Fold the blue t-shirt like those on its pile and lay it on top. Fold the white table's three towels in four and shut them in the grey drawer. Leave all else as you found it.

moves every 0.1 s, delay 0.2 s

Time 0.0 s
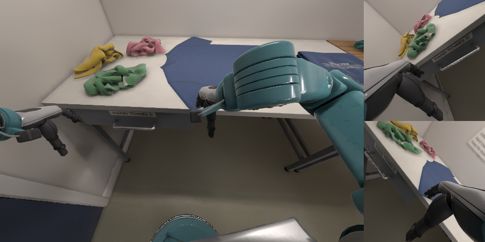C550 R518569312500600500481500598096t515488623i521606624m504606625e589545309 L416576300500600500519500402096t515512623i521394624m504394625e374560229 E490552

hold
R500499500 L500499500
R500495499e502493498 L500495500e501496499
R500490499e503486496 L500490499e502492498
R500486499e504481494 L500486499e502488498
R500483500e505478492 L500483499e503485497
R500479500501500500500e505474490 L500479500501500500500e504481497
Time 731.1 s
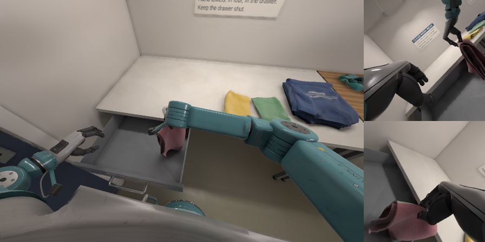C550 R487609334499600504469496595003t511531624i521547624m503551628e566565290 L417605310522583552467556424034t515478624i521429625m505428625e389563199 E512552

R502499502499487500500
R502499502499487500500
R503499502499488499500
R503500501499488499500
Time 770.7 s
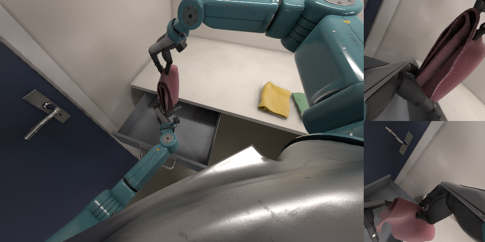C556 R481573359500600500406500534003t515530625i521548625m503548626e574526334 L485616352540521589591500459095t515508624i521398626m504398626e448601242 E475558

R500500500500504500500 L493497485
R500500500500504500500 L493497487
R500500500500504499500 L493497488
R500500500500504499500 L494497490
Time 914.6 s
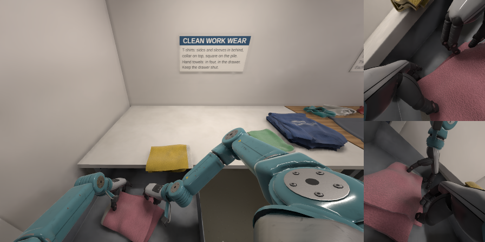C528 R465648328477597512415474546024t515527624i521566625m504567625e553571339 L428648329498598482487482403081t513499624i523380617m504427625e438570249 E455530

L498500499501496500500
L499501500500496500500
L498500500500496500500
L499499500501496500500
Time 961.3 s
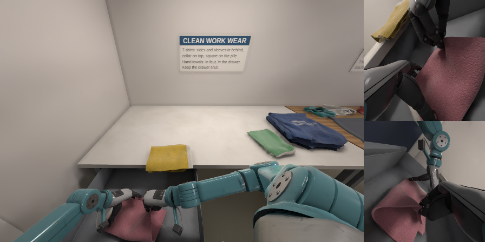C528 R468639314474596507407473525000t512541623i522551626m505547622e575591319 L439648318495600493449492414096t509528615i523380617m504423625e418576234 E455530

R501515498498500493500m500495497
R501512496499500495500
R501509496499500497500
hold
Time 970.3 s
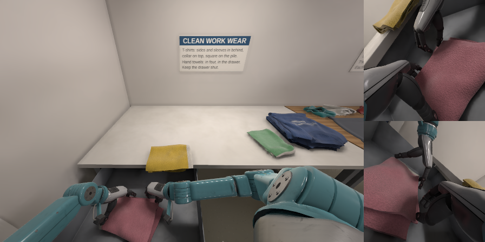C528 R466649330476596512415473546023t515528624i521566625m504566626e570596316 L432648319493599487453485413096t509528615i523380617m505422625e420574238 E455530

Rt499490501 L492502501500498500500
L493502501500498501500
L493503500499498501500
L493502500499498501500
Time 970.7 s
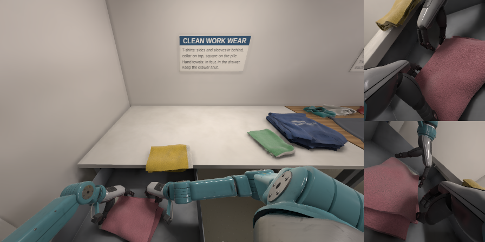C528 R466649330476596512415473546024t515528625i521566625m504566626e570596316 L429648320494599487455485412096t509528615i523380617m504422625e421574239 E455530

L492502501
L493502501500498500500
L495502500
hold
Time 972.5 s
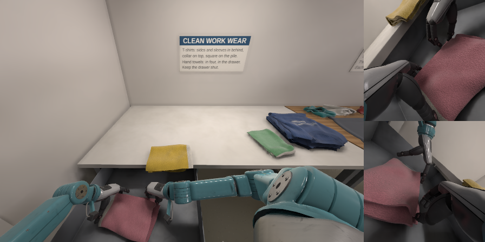C528 R466649330476596512415473546025t515527625i521566625m504566626e570596316 L424646321496599489462488408096t509528615i523380617m504422625e420573238 E455530

L504500508502499500500
Rt499492501 L504500508502499499500
L504500508502499499500
L504500508
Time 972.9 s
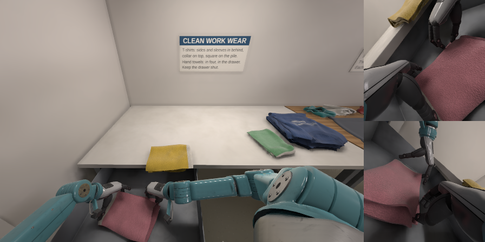C528 R466649330476596512415474546025t515526625i521566625m504566626e570596316 L426646324496600491463490408096t509528615i523380617m504422625e422574240 E455530

L504500507502499500500
Rt500493501 L503500506502499499500
L503500505502499499500
L504498505502499499500
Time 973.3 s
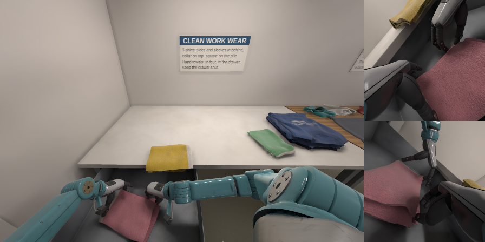C528 R466649330476596512415474546025t515526625i521566625m504566626e570596316 L428646328497600494464493407096t509528615i523380617m504422625e425574242 E455530

Rt500494501 L503497504502499499500
L502495503502498499500
L502493503e492494497
L502492502502499500500e491494497
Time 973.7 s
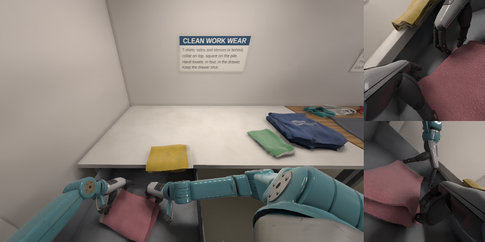C528 R466649330477596512415474546025t515526625i521566625m504566626e570596316 L429645330499600497465496406096t509528615i523380617m504422625e426574242 E455530

Rt500494501 L502494502502499500500e492497496
Rt500495501 L502496500501499499500
L501498501
hold
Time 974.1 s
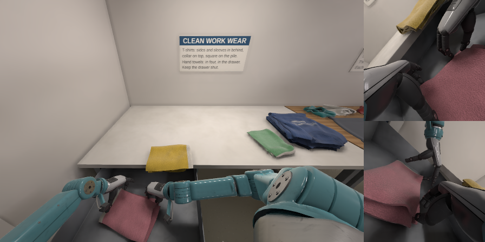C528 R466649330477596512415474546025t515526625i521566625m504566626e570596316 L430642330499600499467499406096t509528615i523380617m504422625e423572241 E455530

hold
Rt500495501 L500500500
hold
hold
R502503500 L500497499500497500500t506480509i498524508m500481500
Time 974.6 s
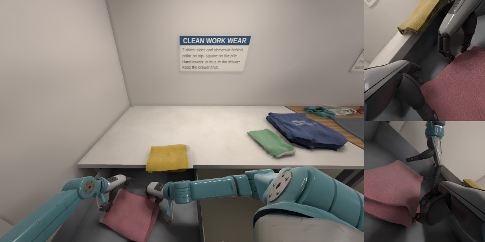C528 R466649330477596512415474546025t515527625i521566625m504566626e570596316 L431641331500600500468500405096t509528615i523380617m504422625e422572241 E455530

R503502501 L502494498500493500500
R504499502t500495501 L504491496500489500500i499520506
R505497503 L507490494500486500500
R505496502 L508492493500485500500t500493501
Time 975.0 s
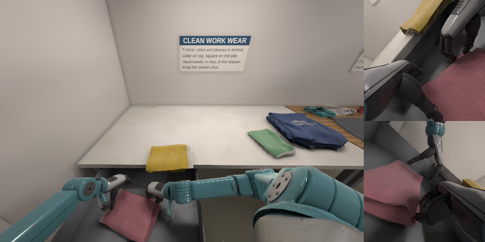C528 R467648330477597512415474546025t516526625i521566625m504566626e571596316 L431639330500600500474500403094t514512623i521401625m504406626e420571239 E455530

R504495501t499498500 L508496493500485500500t500495501i500503501m500501500
R504495500t499500500 L507499492500485500500t500498500i500500501m501500500
R504496500t500503499 L508500492500485499500t500498500i500502500m500501500
R504496499t500504499 L508500491500484499500t500493501i500505500m500503500
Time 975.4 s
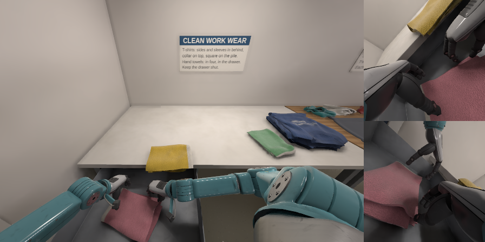C528 R468647331477597512415474546028t515523625i521566625m504566626e572594317 L434636327499600500493500400086t515504625i521404625m504404625e414568236 E455530

R504496499 L508500490500484500500t500486502i500509501m500505500e499502498
R504496499 L509500490500485500500t500500499i500497500m500499500
R504496499t500501500 L509500491500485500500
R504496498 L508501490500485500500
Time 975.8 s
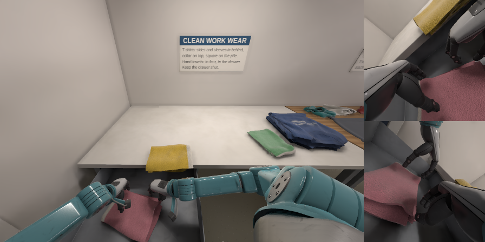C528 R470645330477597512415474546025t515526624i521566625m504566626e574593317 L438636323500600500518500402072t515496626i521411626m504407625e413570234 E455530

R505495498 L508501491500485500500
R507494496 L507501492500485500500t500502500
R508493494 L507504492500485500500
R510491491 L506508491499485500500
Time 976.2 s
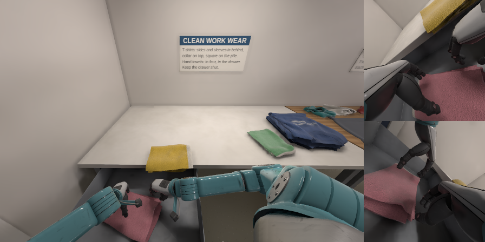C528 R472643330477597512415474546024t515527624i521566625m504566626e576592318 L441636319500600500540500408083t515502624i521404626m504404625e414572234 E455530

R511490488 L506511492499485500500
R510492489 L505510494500488500500
R508494492 L503508496500491500500e507503503
R504497495 L501504498
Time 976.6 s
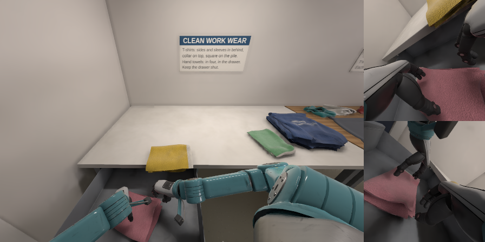C528 R477639325477597512415474546024t515527624i521566625m504566626e580589317 L444640316500600500559500419084t515503624i521404626m504404625e418577235 E455530

R501499498
hold
hold
hold
L500503500
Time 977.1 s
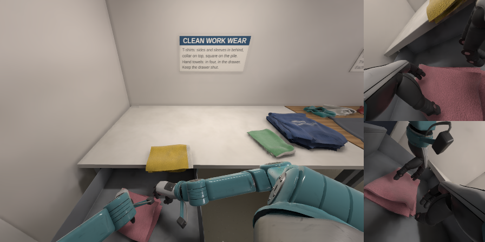C528 R478638324477597512415474546024t515527624i521566625m504566626e582588317 L444641315500600500563500423084t515503624i521404626m504404625e420577235 E455530

L500505500
L500508500
L500510500
L500512500
L501511500
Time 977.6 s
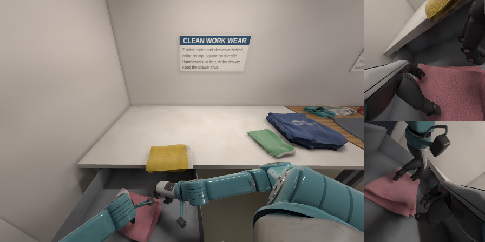C528 R478638324477597512415474546024t515527624i521566625m504566626e582588317 L444643315500600500563500422084t515503624i521404626m504404625e421578235 E455530

L500509500
L500507500
Le503506498
Lt500499500i500500499
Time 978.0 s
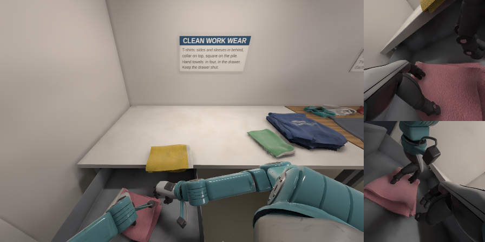C528 R478638324477597512415474546024t515527624i521566625m504566626e582588317 L444647315500600500563500422085t515503624i521404626m504404625e422580235 E455530

hold
hold
hold
hold
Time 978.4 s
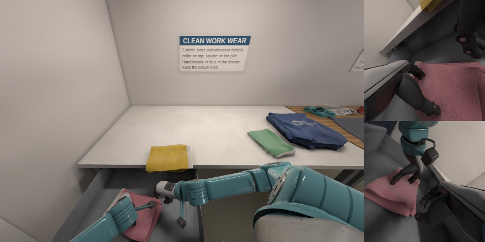C528 R478638324477597512415474546024t515527624i521566625m504566626e582588317 L444648315500600500563500422085t515503624i521404625m504404625e423582235 E455530

L500503500500502500500t501498501
L499503500500504500500
L498503500499507500500i501500501
L498503500499510500500
L497503500500511500500
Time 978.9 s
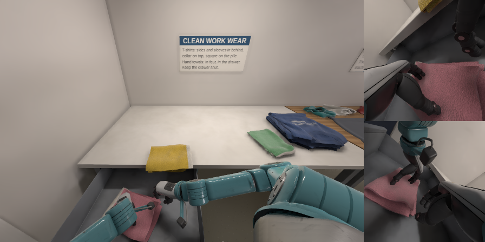C528 R478638324477597512415474546024t515527624i521566625m504566626e582588317 L444648315499600500560501420085t516503625i521404625m504404625e422582234 E455530

L497503500500511499500t499498500
L497503501499511499500m500499501
L496503501499510500500t498499500
L496503500500510500500
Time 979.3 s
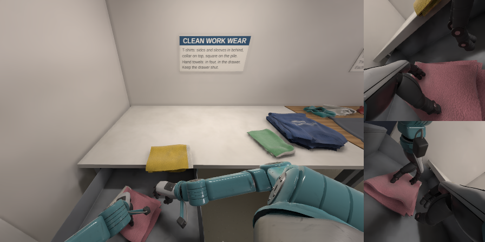C528 R478638324477597512415474546024t515527624i521566625m504566626e582588317 L443648316500600500547500412084t517502625i521403626m504404625e419581233 E455530

L496503500500511500500
L495503500499511500500t498499500
L495503501499511500500
L495503501499511500500t498499500m500498500e493493499
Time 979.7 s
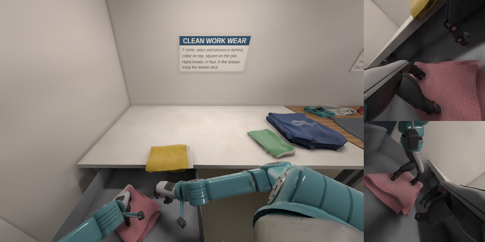C528 R478638324477597512415474546024t515527624i521566625m504566626e582588317 L442648316499600501535501406084t516502625i521403626m504404626e416579231 E455530

L495503501500510499500e494493500
L495504500500510499500t498500500i500501500
L495503500499511500500m500498499
L495503500499511500500
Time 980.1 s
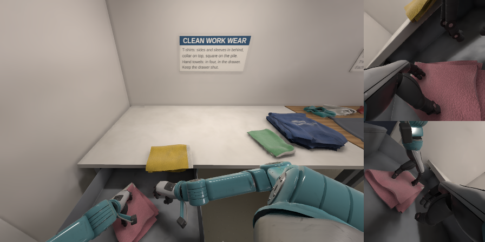C528 R478638324477597512415474546024t515527624i521566625m504566626e582588317 L440648317500600501519501402084t515502625i521403626m504404626e414576231 E455530

L494503501499510500500t498500499
L494503501500510500500
L494503500500511500500
L494503500499511500500
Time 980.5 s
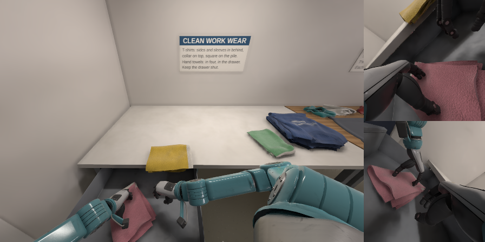C528 R478638324477597512415474546024t515527624i521566625m504566626e582588317 L439648317500600500506500400084t515503624i521404626m504403625e412574231 E455530

L494503500499511500500m500499501
L494503500499511500500t499499501i500501500
L494503500499511500500
L493503501499510500500
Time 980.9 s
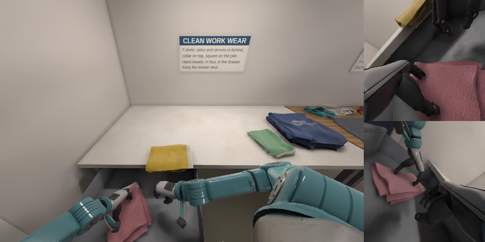C528 R478638324477597512415474546024t515527624i521566625m504566626e582588317 L436648318500600500488500401085t514503624i521403625m504403625e411571231 E455530

L492503501500510500500t500499500
L492503500500511500500
L492503500499511500500
L492503500499510500500
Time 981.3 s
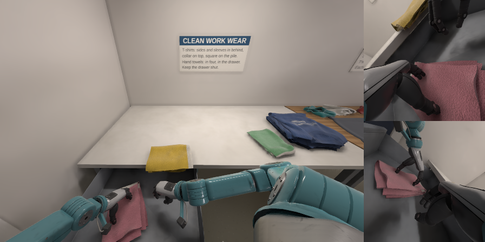C528 R478638324477597512415474546024t515527624i521566625m504566626e582588317 L434648318500600500476500403084t514502625i521404625m505403625e411569232 E455530

L492503500499510500500t499501500
L490503500499510500500m499500500
L489504501499509500500
L488503501499507501500
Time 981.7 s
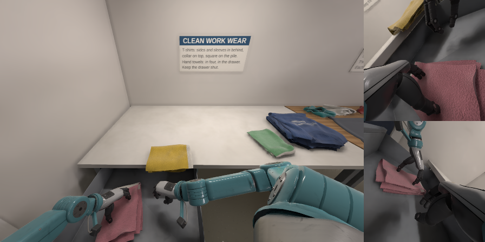C528 R478638324477597512415474546024t515527624i521566625m504566626e582588317 L431648319500600500460500409084t515502624i521403625m505403625e412571232 E455530

L487503500500507501500
L485503501500507500500
L484503501499506500500i501502500m499501500
L486503500499505500500
